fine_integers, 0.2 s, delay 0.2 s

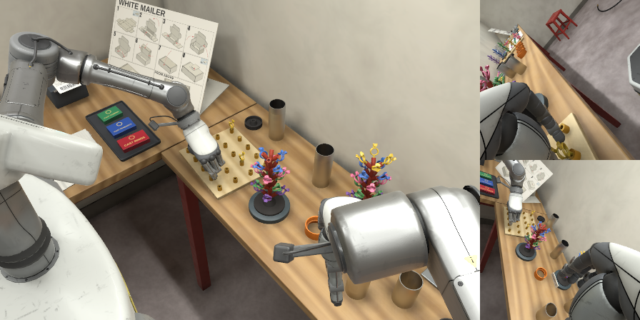R 388 -196 389, 0 0 -100, 71 70 0, 104, tips 9 -10 133, 25 112 135, 7 113 135, -11 113 131. L 534 337 46, 18 -6 -98, 13 99 -3, 12, tips 15 -31 135, 16 -71 135, 7 -47 80, -11 -43 71. Base. Camera 69 -405 960, 43 56 -71, 77 -64 -3
38755,-19602,38889,12160,28949,-40,10370,876,-1001,13306,2488,11228,13491,651,11270,13534,-1136,11311,13134,53434,33742,4611,1808,29482,-673,1197,1524,-3069,13462,1610,-7069,13522,693,-4703,7975,-1050,-4321,7102,0,0,0

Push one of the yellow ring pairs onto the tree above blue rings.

38761,-19593,38888,12158,28950,-41,10370,877,-993,13308,2491,11221,13493,655,11266,13535,-1140,11305,13136,53462,33756,4604,1806,29481,-673,385,1629,-3641,13405,1666,-6562,13528,663,-4736,7967,-1052,-4331,7049,2,2,0
